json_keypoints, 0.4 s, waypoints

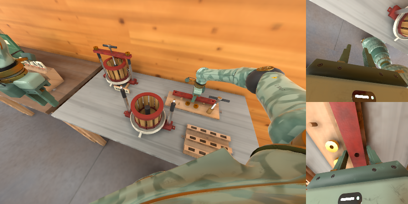R 513 -476 812, 0 0 -100, 79 -62 0, 56. L 479 270 1094, 0 0 -100, -41 -91 0, 36. Base. Camera 129 -24 1393, 59 -20 -78, -32 -95 0
{"right": {"points": [513.0, -476.1, 932.1, 482.8, -452.1, 812.3, 542.7, -499.2, 812.0]}, "left": {"points": [479.9, 269.7, 1213.6, 467.7, 244.1, 1093.7, 491.0, 295.4, 1093.6]}, "base": [0.0, 0.0, 0.000]}

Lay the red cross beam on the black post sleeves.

{"right": {"points": [512.5, -475.7, 929.2, 498.5, -464.2, 809.2, 526.9, -486.6, 809.2]}, "left": {"points": [479.7, 269.8, 1213.6, 467.5, 244.2, 1093.7, 490.8, 295.5, 1093.6]}, "base": [-0.1, -0.2, 0.000]}
